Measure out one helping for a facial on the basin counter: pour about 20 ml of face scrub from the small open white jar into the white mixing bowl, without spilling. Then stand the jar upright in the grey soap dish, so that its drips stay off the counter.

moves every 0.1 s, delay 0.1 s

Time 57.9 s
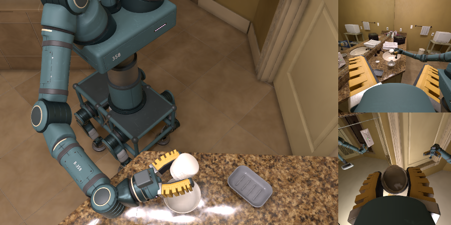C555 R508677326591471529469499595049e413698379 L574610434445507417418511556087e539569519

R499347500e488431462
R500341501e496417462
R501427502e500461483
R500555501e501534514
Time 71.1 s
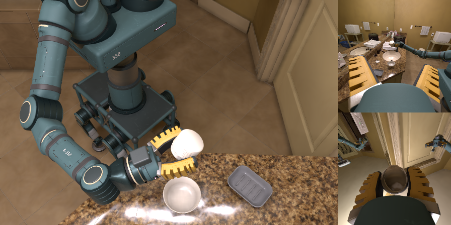C555 R508649326591472530469500595049e409686372 L574610434445507417418511556087e540568519

hold
hold
hold
R500499500500500497500
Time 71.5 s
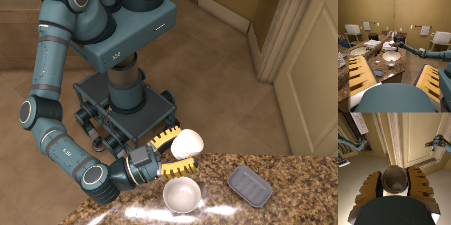C555 R508649326591472530469500595049e409686372 L574610434445507417418511556087e540568519

R500498500501500495500
R500498500502500493500
R499508499503500493500
R500561499e514533520
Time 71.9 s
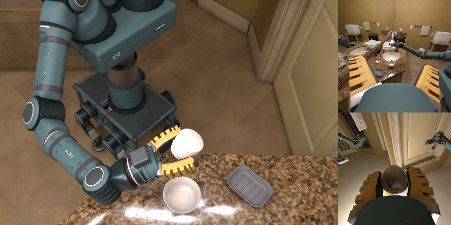C555 R508648326590467529469500595049e411688373 L574610434445507417418511556087e540568519

R500617499501500498500
R501567500
R501445500
R500359501
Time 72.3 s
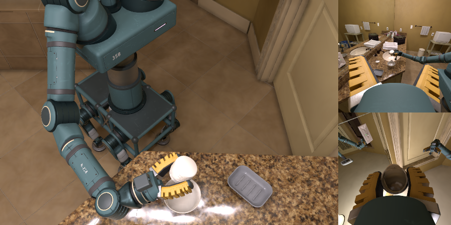C555 R507677325588461528469499595049e417701382 L574610434445507417417510556087e539569519

R499338503e488425457
R500370502e499437468
R501490500e504501500
R499605498e506561530
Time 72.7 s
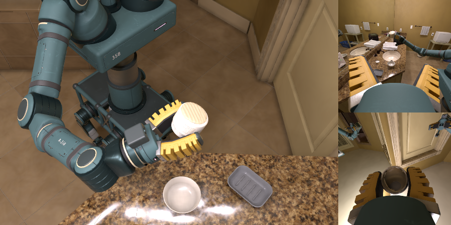C555 R508620326588464529469500595049e412675366 L574610435445507417418511556087e540568519

R499658497e512578544
R501656499e518556538
R502566503e505518514
R501446503e488479485
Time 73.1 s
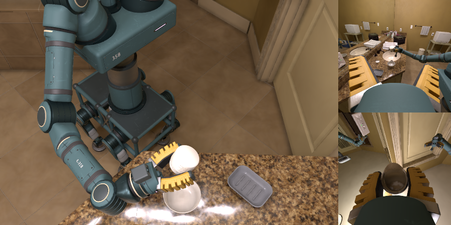C555 R507672325588461528469500595049e417700380 L574610434445507417418511556087e539569519

R499360500e481445463
R499337501e490426457
R500371501e499436467
R501487501e502497498
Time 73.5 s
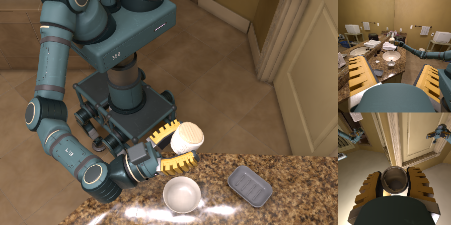C555 R507633325588463529469500595049e413683370 L573610435445507417418511556087e539568519

R499600498e501554527
R499656497
R500658499
R501580503
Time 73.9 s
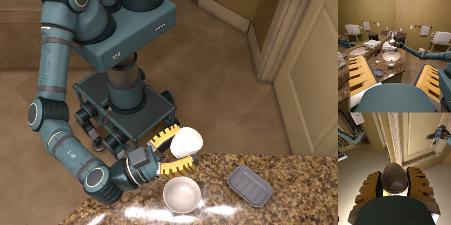C555 R507654325588462528470500595049e414693376 L573610434445507417418511556087e540568519

R501459502
R500364499e484449465
R499339501e490429458
R500363502e499433466
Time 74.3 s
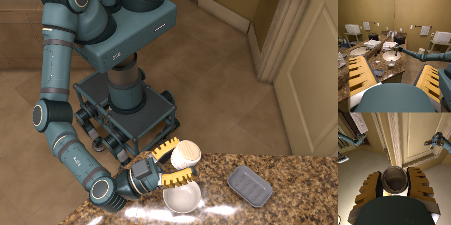C555 R508651325588463529469500595049e413691375 L574610434445507417418511556087e540569519

R501475501e502491495
R500590499e501550525
R499654496
R500658498
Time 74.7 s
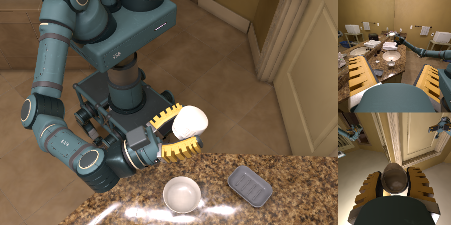C555 R508636326588463528469500595049e413685371 L574610435445507417417511555087e540569519

R501588502
R501468502
R500372500e484452467
R499339501e487430458
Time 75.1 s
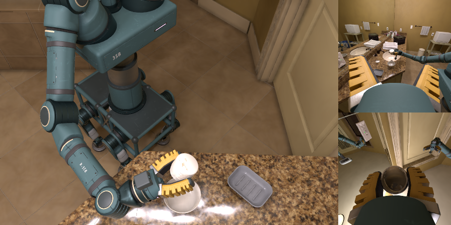C555 R508669325588461528469499595049e415698379 L574610434445507417418511556087e539568519

R500357502e499431464
R501461502e502485492
R500579500e501544522
R498650496
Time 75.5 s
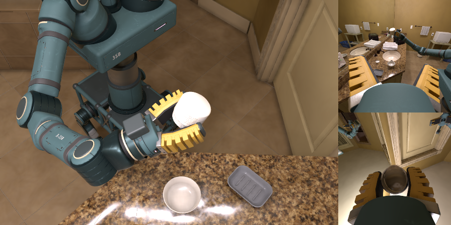C555 R508620326589464529469501595049e413676367 L574610435445507417418511556087e539569519

R499659498
R501602502
R502481502
R500380500e485456469
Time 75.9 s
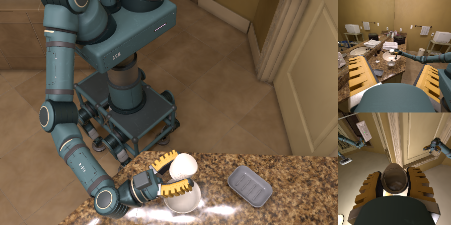C555 R508676325588461528469499595049e416699380 L574610434445507417418511556087e539569519

R499338501e486430458
R500347502e498426462
R501446501e503476488
R500572500e501542520
